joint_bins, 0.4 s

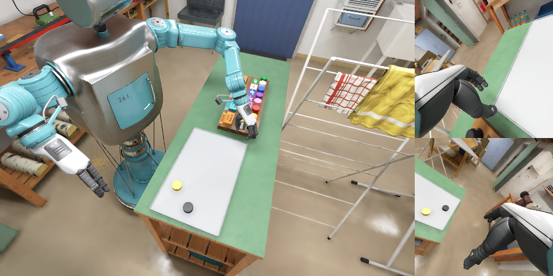R joints 110 89 -71 140 86 -87 51, 368 -330 308, 0 0 -100, 100 0 0, 96, tips 15 -12 123, 21 106 124, 4 106 125. L joints 83 53 -86 106 53 -58 49, 553 218 107, -1 -1 -100, -97 22 0, 48, tips 15 -15 124, 24 -78 125, 7 -78 125. Torso joints 302. Base. Camera 745 -373 797, -34 53 -78, 81 58 4

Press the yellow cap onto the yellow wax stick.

128 128 128 128 128 128 128 255 128 128 128 128 128 128 128 128 128 128 86 122 145 101 93 178 128 128 128 128 128 128 128 128 128 128 128 128 128 128
